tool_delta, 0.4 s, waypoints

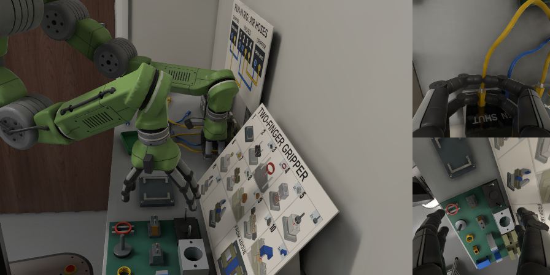R -44 506 634, 12 99 9, 97 -10 -20, 126, tips 18 -74 147, 18 74 147, -18 74 147, -18 -74 147. L 76 612 985, -2 99 17, -17 -17 97, 0, tips 18 9 129, 18 -5 129, -18 -11 129, -18 13 130. Base. Camera 642, 5 49 87, 99 -10 0

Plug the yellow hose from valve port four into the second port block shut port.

R500500500 L501499500500500500526t500513501i500485502m500491502r500508501 B500500500
